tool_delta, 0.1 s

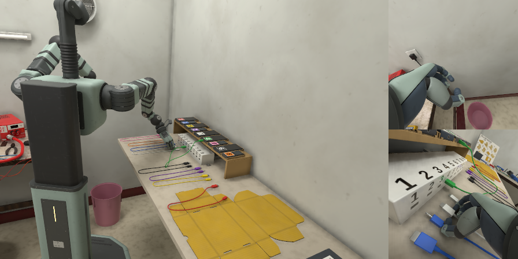R -87 648 1456, 33 93 17, 46 0 -89, 13, tips 15 22 90, 14 59 91, 5 36 62, -8 34 56. L -609 446 1641, 31 87 39, 78 0 -63, 11, tips 15 -23 90, 14 -56 91, 6 -36 62, -8 -34 55. Base. Camera 647, 3 33 94, 100 -8 0

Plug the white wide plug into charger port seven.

R499499502500500500502t499498500m500500500r500500500 L500500500500500500501t500501500i500501500m500500500r500500500 B500500500
